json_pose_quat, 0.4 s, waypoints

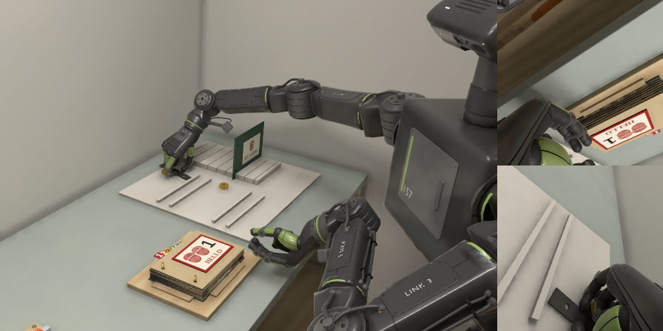R 496 -613 856, 7 -9 -99, 78 63 0, 8, tips 18 30 106, 18 63 108, 6 44 66, -9 40 59, -21 40 53. L 360 -142 939, 83 -56 0, 7 10 99, 15, tips 15 -32 125, 24 -61 126, 7 -62 126, -10 -40 66, -21 -39 60. Base. Camera 567 738 1528, -18 -89 -42, -98 17 7
{"right": {"position": [0.496, -0.613, 0.856], "rotation": [0.052, 0.432, 0.900, -0.027], "gripper": 0.008, "thumb": [0.018, 0.030, 0.106], "index": [0.018, 0.063, 0.108], "middle": [0.006, 0.044, 0.066], "ring": [-0.009, 0.040, 0.059], "little": [-0.021, 0.040, 0.053]}, "left": {"position": [0.360, -0.142, 0.939], "rotation": [0.642, 0.605, 0.369, 0.294], "gripper": 0.015, "thumb": [0.015, -0.032, 0.125], "index": [0.024, -0.061, 0.126], "middle": [0.007, -0.062, 0.126], "ring": [-0.010, -0.040, 0.066], "little": [-0.021, -0.039, 0.060]}, "base": [0.000, 0.000, 0.000]}

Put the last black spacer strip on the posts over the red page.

{"right": {"position": [0.496, -0.591, 0.898], "rotation": [0.053, 0.432, 0.900, -0.026], "gripper": 0.000, "thumb": [0.018, 0.033, 0.105], "index": [0.018, 0.059, 0.106], "middle": [0.006, 0.045, 0.064], "ring": [-0.010, 0.042, 0.058]}, "left": {"position": [0.359, -0.143, 0.939], "ring": [-0.010, -0.039, 0.065], "little": [-0.021, -0.039, 0.059]}}
